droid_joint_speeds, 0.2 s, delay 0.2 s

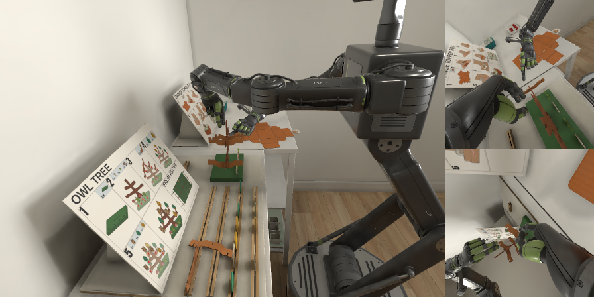R joints 34 56 -56 77 -15 54 -137, 500 -207 133, 6 87 48, 49 39 -78, 0, tips 33 78 95, 29 110 121, 5 40 64, -10 38 59, -22 38 55. L joints 88 -2 -80 40 106 -79 -45, 557 -69 190, -13 13 -98, -4 99 13, 16, tips 15 -31 124, 24 -62 125, 6 -62 126, -10 -41 65, -22 -40 59. Torso joints 444. Base. Camera 339 877 554, 20 -87 -44, -98 -19 -7

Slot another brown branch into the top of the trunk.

[0.48, -0.40, -0.10, -0.87, -0.36, 0.79, -0.32, 1.00, 0.000, 0.000, 0.000, 0.000, 0.000, 0.000, 0.000, 0.000, 0.000, 0.000, 0.000, 0.000, 0.000, 0.000, 0.000, 0.01, 0.91, -0.08, 1.18, -0.11, 0.33, 0.79, 0.83, 0.000, 0.000, 0.000, 0.000, 0.000, 0.000, 0.000, 0.000, 0.000, 0.000, 0.000, 0.000, 0.000, 0.000, 0.000, -0.010, 0.000, 0.000, 0.00]
